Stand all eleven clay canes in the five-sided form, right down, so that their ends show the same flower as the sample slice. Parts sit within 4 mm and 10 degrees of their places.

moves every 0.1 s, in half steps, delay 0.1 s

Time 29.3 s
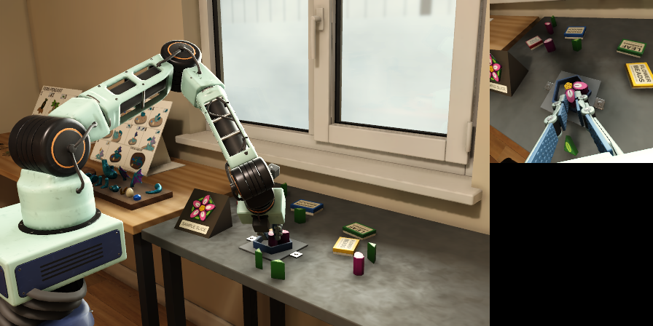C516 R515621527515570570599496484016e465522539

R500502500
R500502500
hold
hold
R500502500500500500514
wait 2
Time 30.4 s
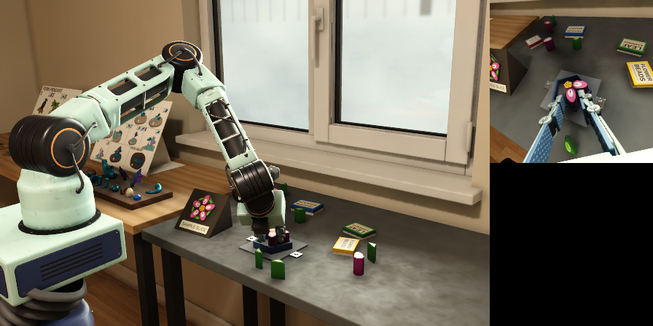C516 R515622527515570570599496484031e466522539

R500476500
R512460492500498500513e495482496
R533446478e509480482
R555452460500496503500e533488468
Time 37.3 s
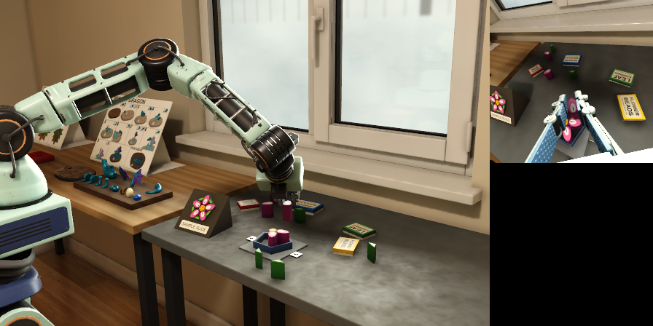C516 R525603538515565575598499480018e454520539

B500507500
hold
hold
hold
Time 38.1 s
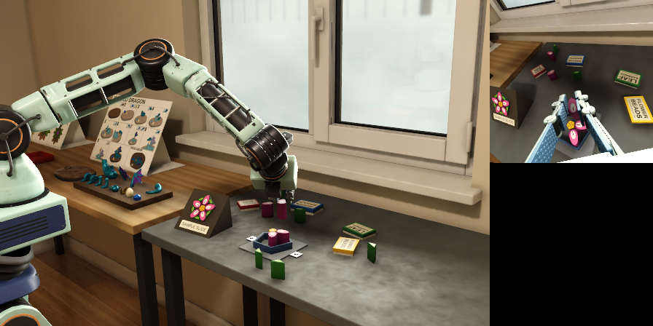C516 R523604541516565575598499480018e452520541

R501500506500524500500
R499502507500532500500
R498504506500536500500e469474539
R498508506500536500500
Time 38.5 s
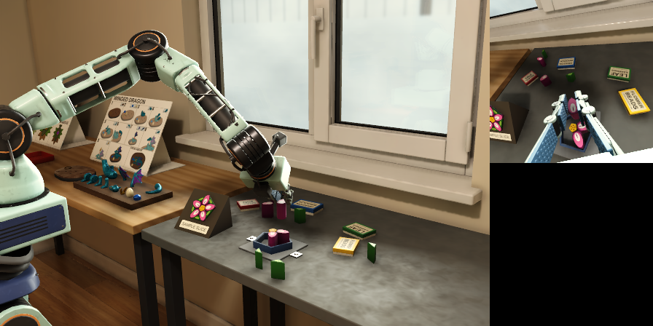C516 R523604542531564570592499460018e448516546

R501510506500536500500
R499514504500534500500
R498516503500528500500e475494531
R498516503500522500500
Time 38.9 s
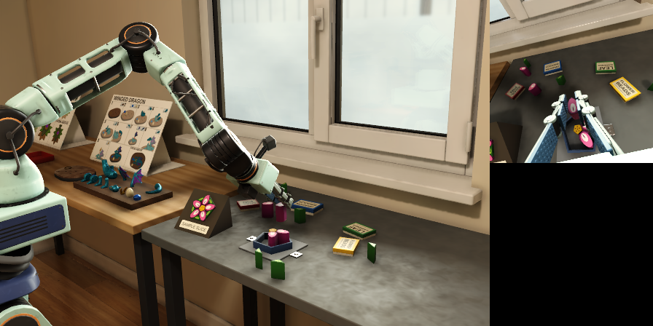C516 R523606543548564560578499438018e441511554

R500512503499514502500
R502508501500508500500
R500504500500504500500
R500502500
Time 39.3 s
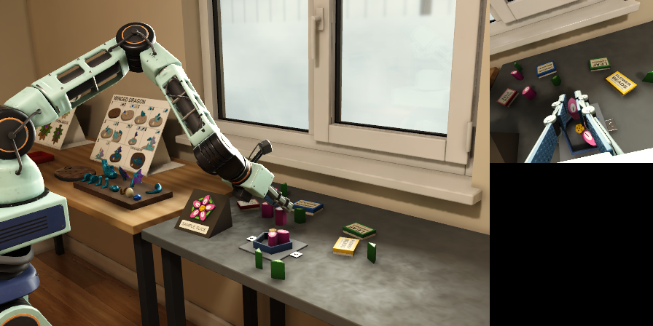C516 R523609543554564555572500430018e438511557

hold
hold
R500506500
R500512500
R500518497
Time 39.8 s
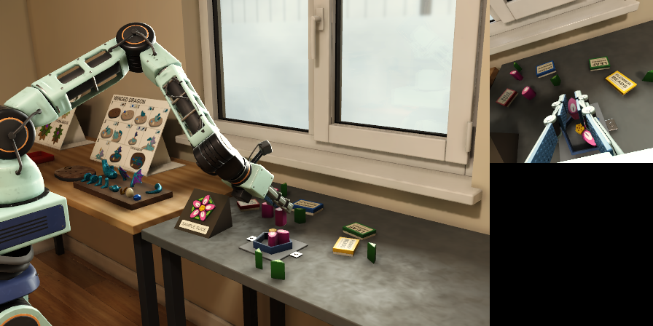C516 R523609543554564555572500430018e438511558

R495522493
R492522494
R492520494
R495524496e509522502
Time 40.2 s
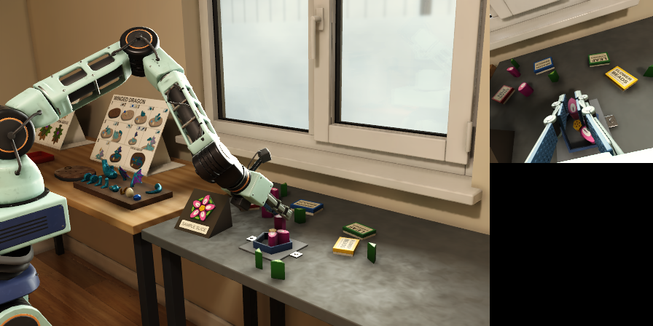C516 R522614542554564555572500430018e440514557

R498528499
R502526501
R503518500
R500512500
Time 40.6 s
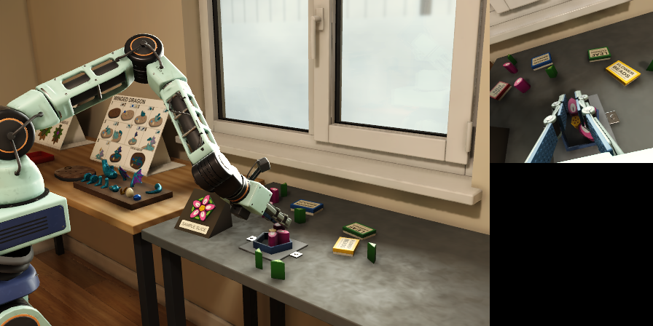C516 R521619542554564555572500431018e442518557

hold
hold
R500500500500500500512
hold
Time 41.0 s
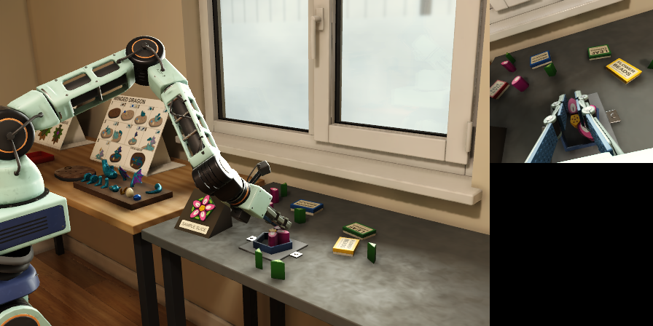C516 R521621542554564555572500430018e443519557

hold
hold
R500498500
R500484500
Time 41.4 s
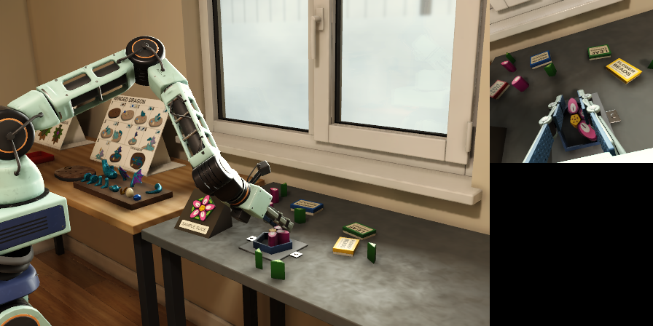C516 R521621542554564555572500430030e443519557

R501466506500500500526
R495454535500502500500e463462524
R490452567500506500500e441458545
R487464590498510499500
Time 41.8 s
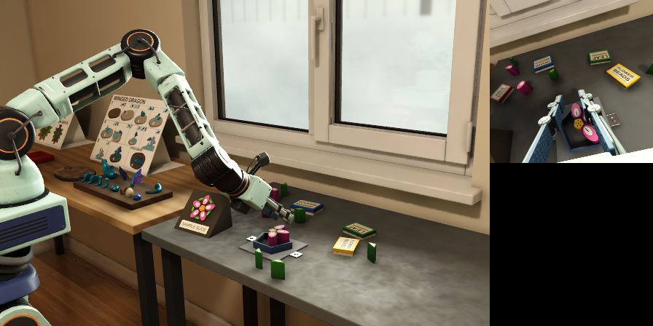C516 R521614545554564555571500430037e439514559

R487480600500512500500
R488490605500512500500
R487494610500510500500e429486548
R485498608500510500500e431494545
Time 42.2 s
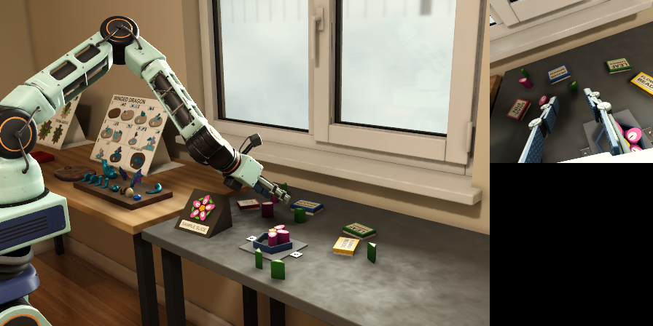C516 R519609566559564550565499424056e423506570

R486500604500512500500e436496538
R486500607500512500500e439500535
R486504607500512500500
R486508601500510500500
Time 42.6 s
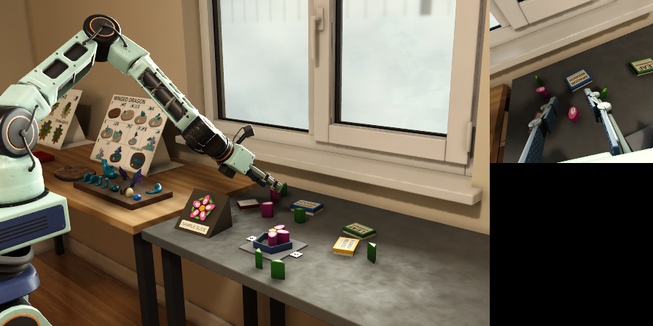C516 R516608590562564545559500419056e409505579

R488508595498510499500
R489512581498508499500
R491514559501506498500
R494514536
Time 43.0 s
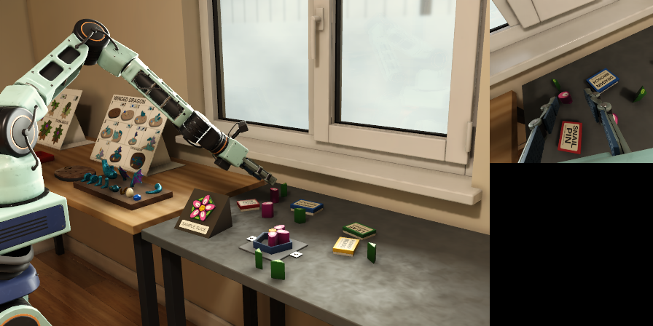C516 R513611611566564540553499415056e401508584

R498510519500502500500
R501504508
hold
hold
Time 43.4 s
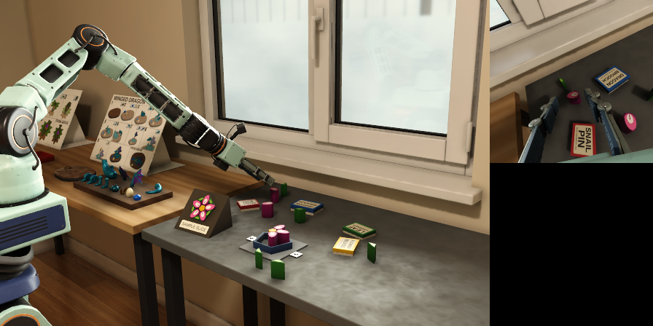C516 R513613616566564538551499414056e399511586

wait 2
R506506502
R511512506
R521522512
R526526518500502500500
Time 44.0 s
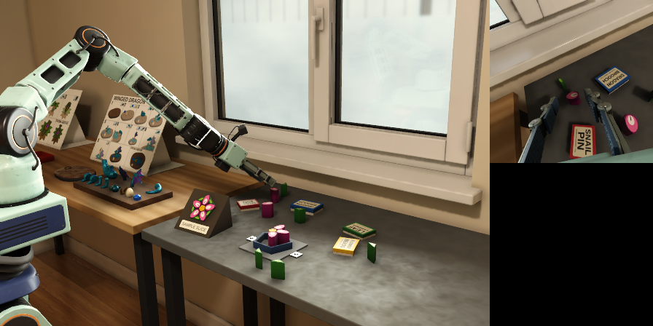C516 R514614617566564539551499414056e400512586

R526526516
R521518512
R512512507
R506508505
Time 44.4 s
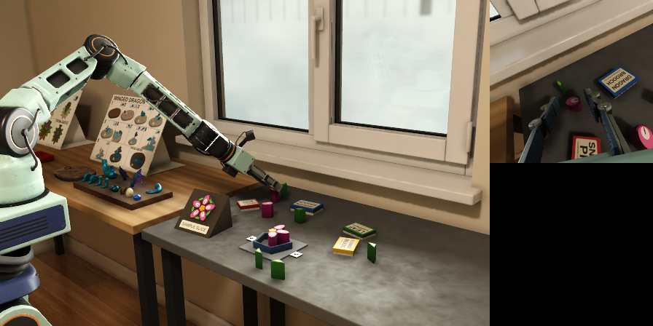C516 R519619620567564538550499413056e405518587

hold
hold
R501500498501500498460
R500500500500500500460
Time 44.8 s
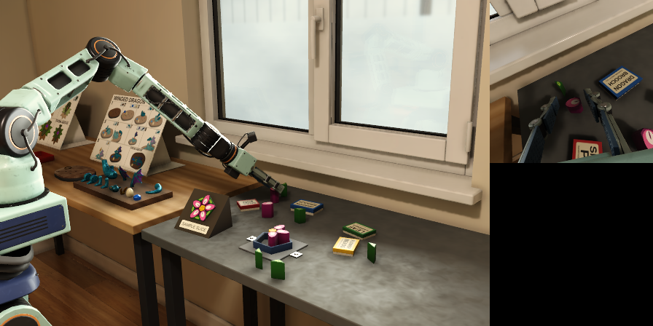C516 R520620621567564538550499413056e406519587

R500500500500500500460
R502498501500500500460
R500500500500500500467
hold
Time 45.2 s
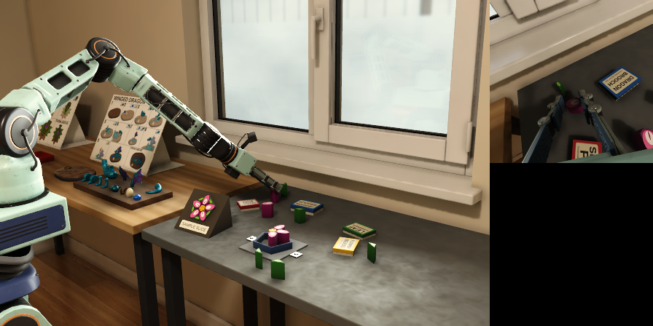C516 R520620621567564538550499413033e406519587

hold
hold
R500486500
R498468496
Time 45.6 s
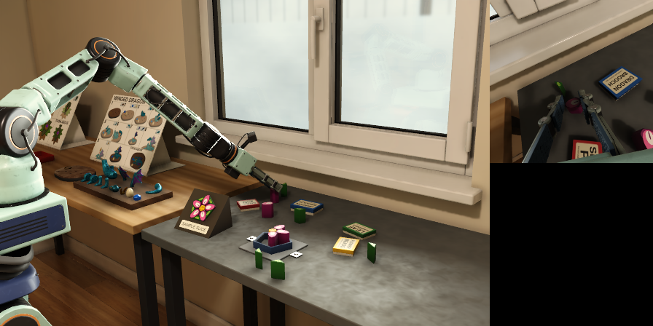C516 R520620621567564538550499413032e406519587

R496448476
R495436452
R493444428
R491460411
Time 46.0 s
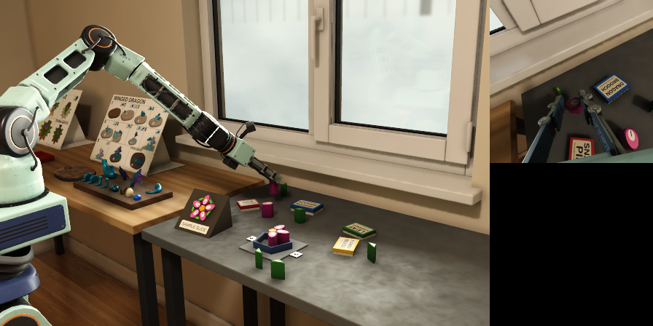C516 R519610615567564538550499413032e404509583

R491476403502502501500e498468480
R489486402
R490494400
R492496401
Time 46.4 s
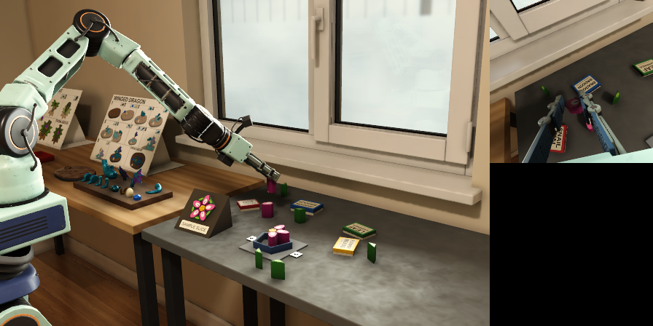C516 R517604595567564538549500413032e404501578

R491500398500502500500
R489502402
R490502400500502500500e529498482
R490504400e533500481
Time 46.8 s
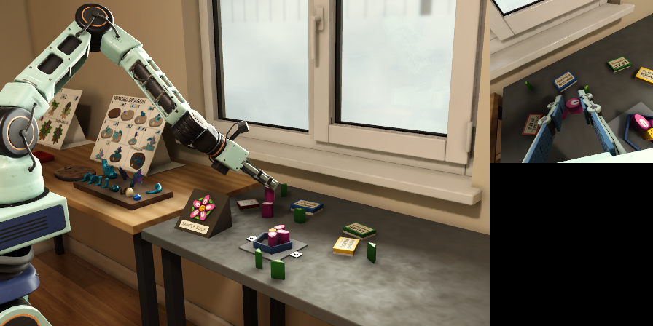C516 R515603573568563538549500413032e409498574

R491508406499502502500e539502477
R490510410e542506477
R492512427e538512482
R497512446
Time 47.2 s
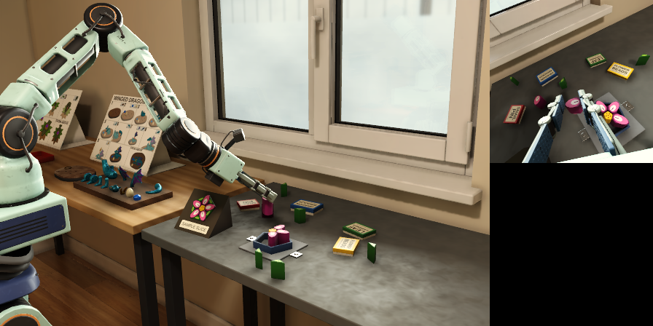C516 R512605552568564537547500412032e417499569

R498512468500502500500
R498508483
R499504494
hold
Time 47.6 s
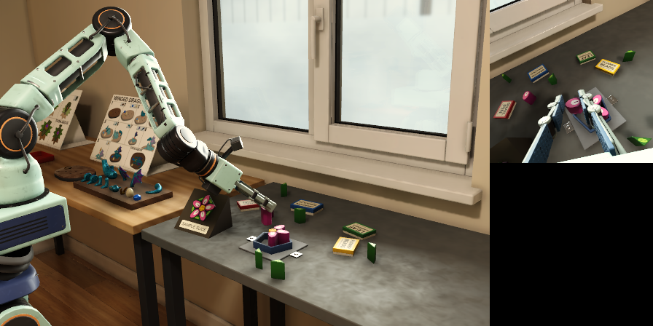C516 R511607544568564536547500412032e422501567

R500500500
hold
R500500500
R500506500
R500512500
R502518497
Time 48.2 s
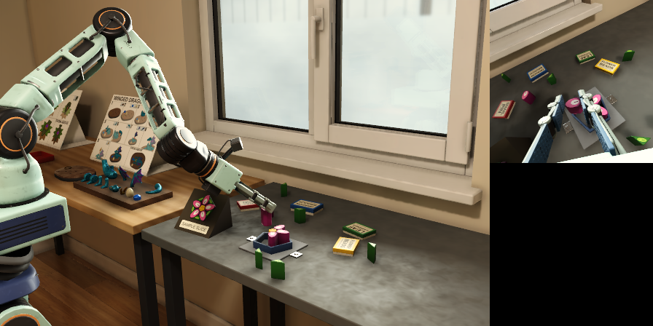C516 R511608544568564536547500412032e422502567

R502522494
R503524492
R505522491
R502520494
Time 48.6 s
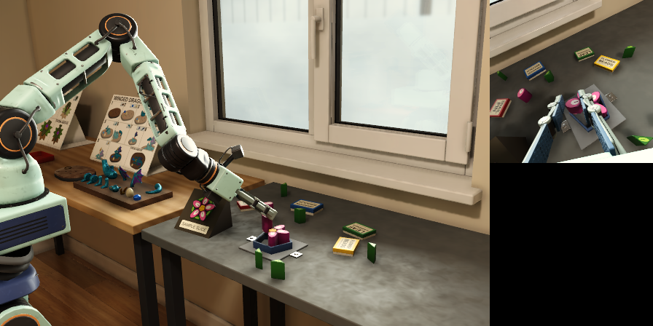C516 R512612543568564536547500412032e426506567

R500518497
R500514500
R500510503
R499506502
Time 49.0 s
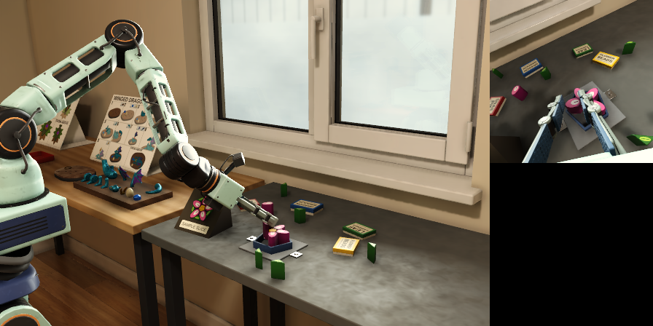C516 R512616542568564536547500412032e428509567

R500504500
hold
hold
hold
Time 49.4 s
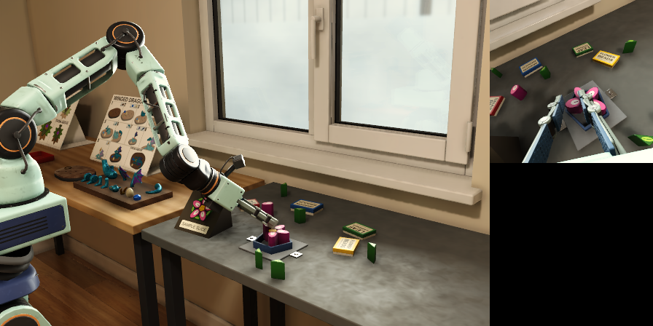C516 R512617542568564536547500412032e429510568

R500500500500500500510
hold
hold
hold
R500492500e495498503
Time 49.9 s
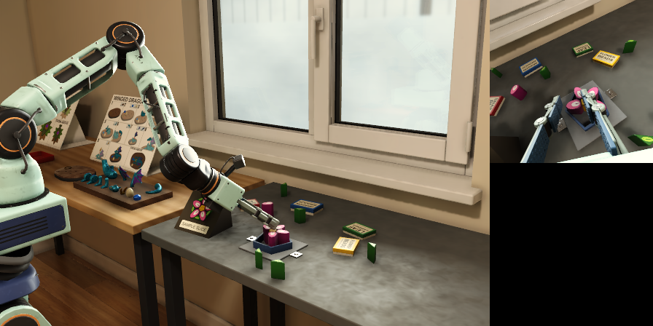C516 R512617542568564536547500412042e429510568

R500478500e489484501
R495462516499502502500e466462504
R489454542498508506500e434442512
R484460569495514509500
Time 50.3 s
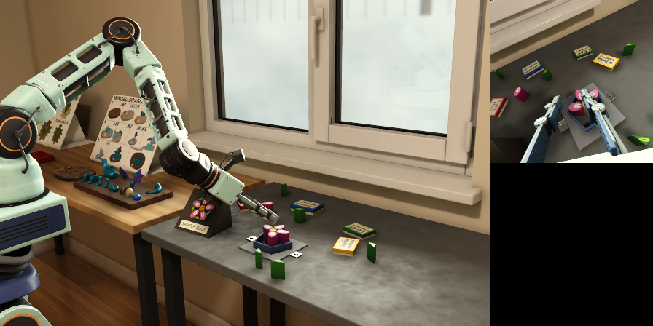C516 R512613543568564536546500411042e425506568

R479476588495516509500
R477490597494518511500
R478500598494518511500
R479504596494518511500
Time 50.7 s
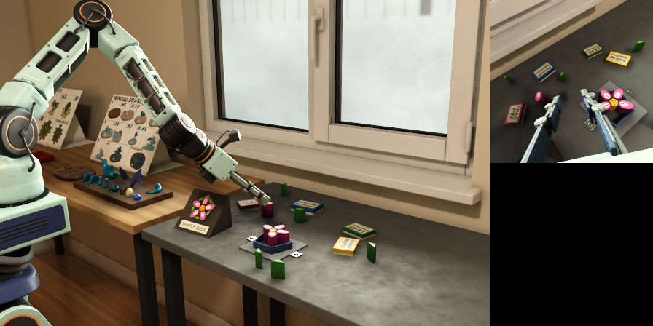C516 R508607561567570526536500407042e407495572

R478512592496516512500
R482518577498514509500
R486522556498510506500
R490522541499506504500
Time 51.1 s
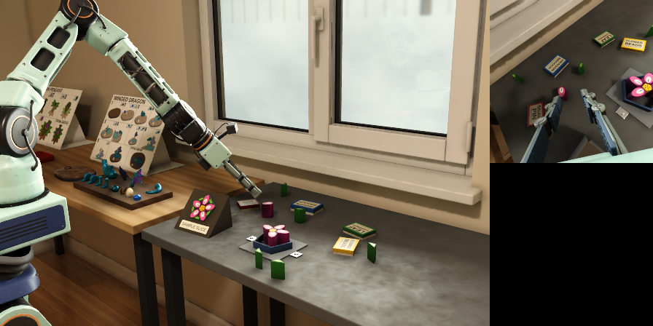C516 R504609581564576515524500403042e399492573

R495514522500504503500
R498508509
hold
R500500500
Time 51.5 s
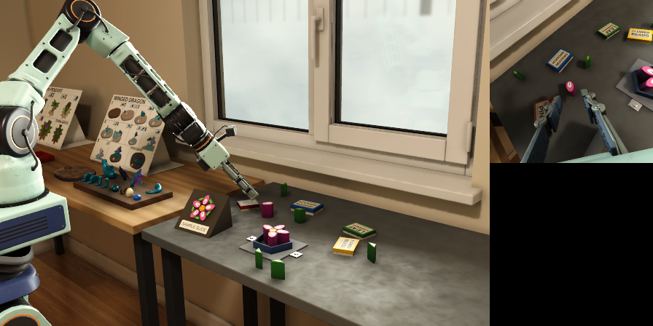C516 R502613587562577512520500402042e399493574

hold
hold
R506506502
R515514504
R523526506499504502500
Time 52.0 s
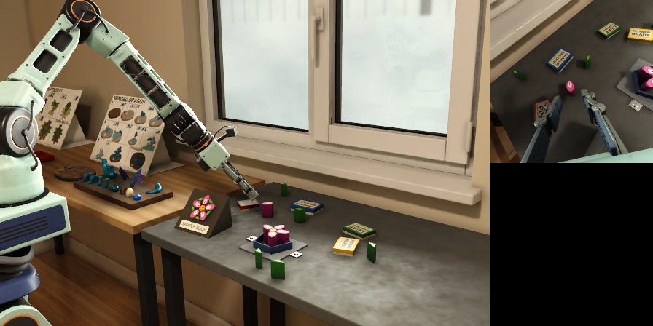C516 R502613587562577513520500402042e400494574

R528534507
R529530508500502500500
R523526506
R516516502
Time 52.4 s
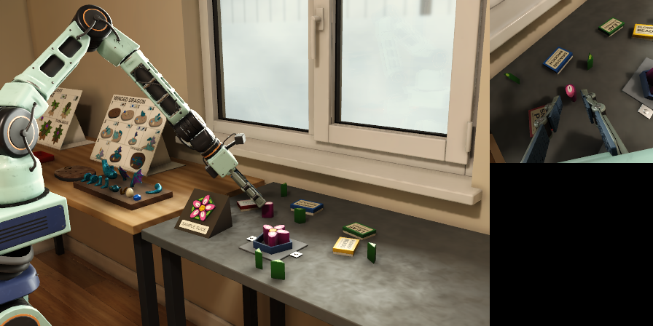C516 R508620588562578511518499402042e406500576

R509508502
hold
hold
R500500500500500500460
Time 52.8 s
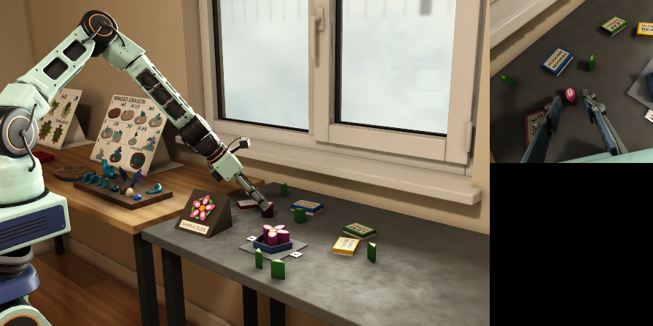C516 R511622589562578511518500402042e408502577

R500500500500500500460
R500500500500500500460
hold
R500500500500500500460
hold
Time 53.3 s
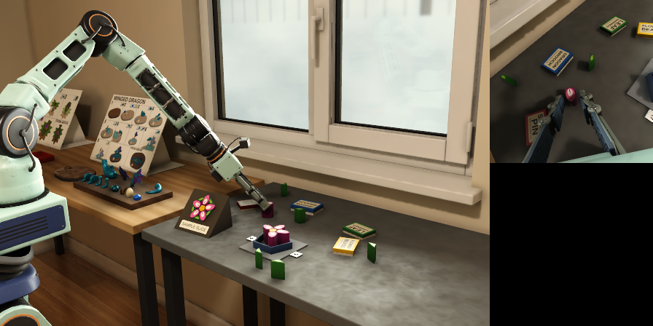C516 R511622589562578511518500402026e408502577

hold
hold
hold
hold
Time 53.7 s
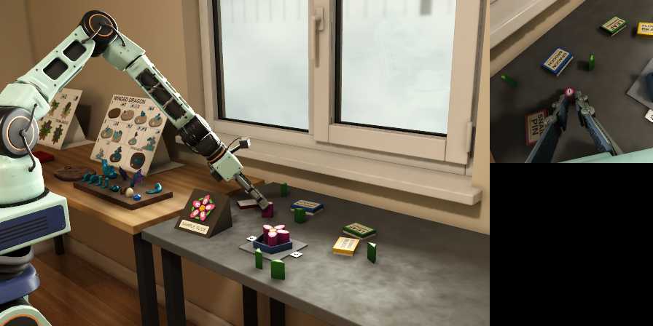C516 R511622589562578511518499402016e408502577

R500484500
R498466496
R496446479
R497432459
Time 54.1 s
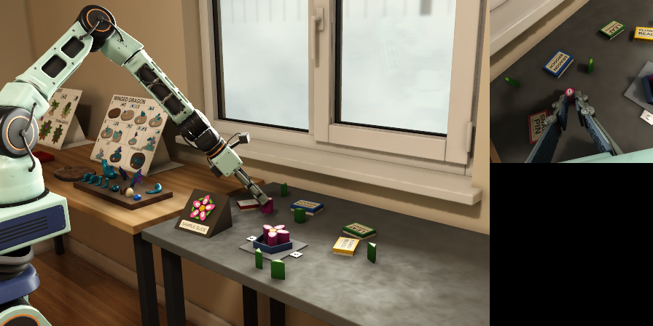C516 R510617588562578511518499402016e408499575

R492442433500500500500
R489460414
R488478406501500498500
R487488400
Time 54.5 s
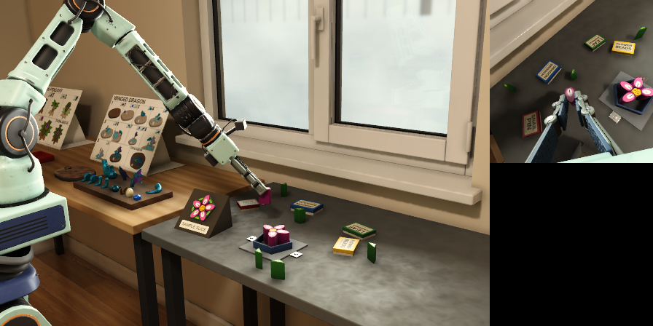C516 R508606572562577512518500402016e406487565

R489496402498502499500
R489504402498502499500
R489508404
R490510413
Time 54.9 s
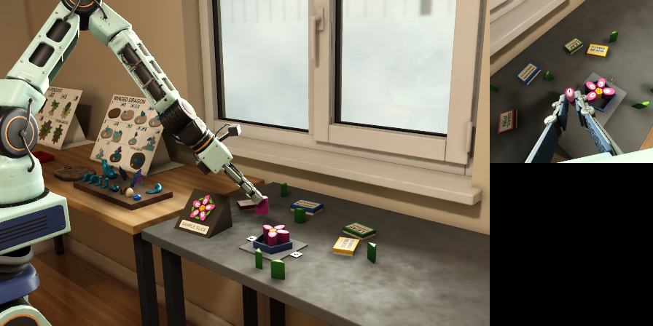C516 R506605550563576511518500402016e406485563

R492512430
R493514448
R496512466
R498510483
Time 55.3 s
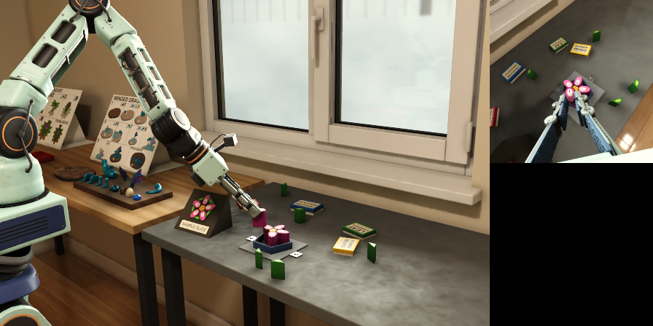C516 R504608536563576511518499402016e411487561

hold
hold
hold
R500506500500500497500
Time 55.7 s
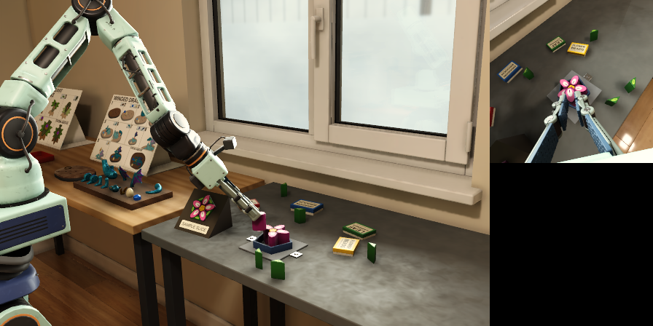C516 R504609535563577511518499402016e413488562

R502514501
R504520501
R507522501
R509522502
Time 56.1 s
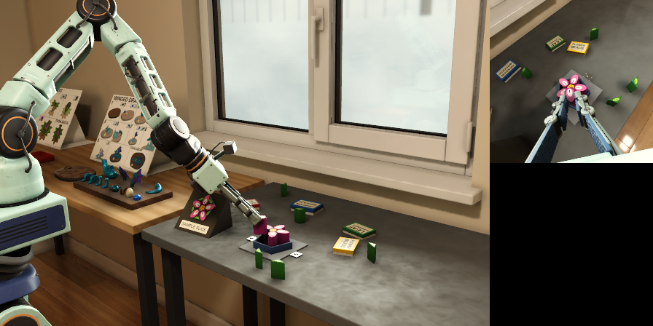C516 R504612535564576511518499402016e414492564

R509522502
R507522501
R503526500
R498524499
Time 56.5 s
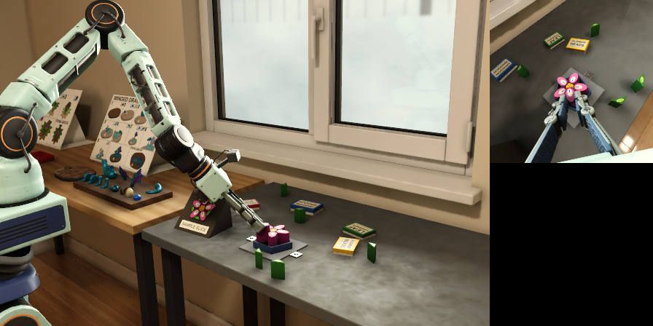C516 R506617535564576511518499402016e418497567

R498518499
R497510500
R499506502
hold
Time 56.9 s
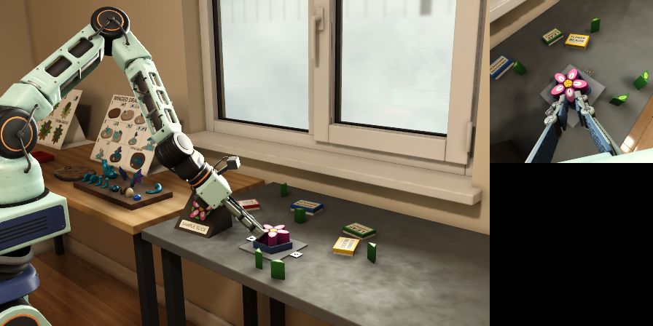C516 R506621535564576511518499402016e420501569

hold
R500502500502500501514
hold
hold
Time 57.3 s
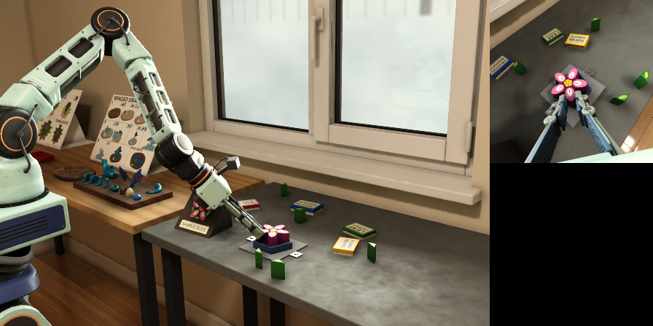C516 R505621535564576511518500402022e420501569

hold
R500490500
R500474500
R515458494498498499524
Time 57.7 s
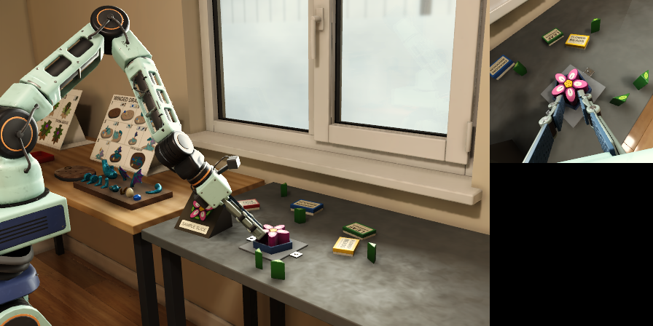C516 R506620535564576511518500402030e420500568

R543448481500498497500e503468467
R571452469501498496500e526482462
R588468463501498493500e547504461
R595484461502496491500e559524465
